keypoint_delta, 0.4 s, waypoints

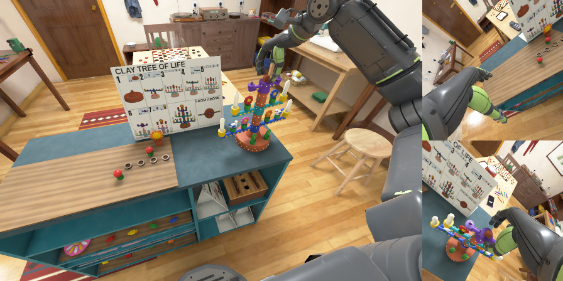R 183 235 536, -1 100 1, -43 -1 90, 43, tips 15 19 124, 24 76 125, 6 77 125, -10 41 65, -22 39 59. L -486 266 138, -1 100 1, 30 1 -95, 96, tips 15 12 123, 21 -106 124, 4 -106 125, -13 -107 122, -28 -104 102. Base. Camera 532, 0 71 71, 100 0 0

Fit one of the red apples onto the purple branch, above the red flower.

R427473482519500506496500502t500499501i500500501m500499501r500500501l500500500 L499500500 B500500500
